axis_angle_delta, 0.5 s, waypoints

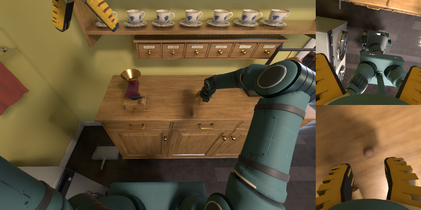R 658 -308 79, 33 -7 -94, -21 -98 0, 47. L 434 168 558, 0 0 -100, 0 -100 0, 87. Camera 89 -1 657, 67 -1 -75, -1 -100 0

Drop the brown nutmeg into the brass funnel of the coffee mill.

right position: 2.5 -0.6 -5.9; rotation: -0.39 -0.90 -0.21 0.3; gripper: 4.6
left position: 0.0 0.0 0.0
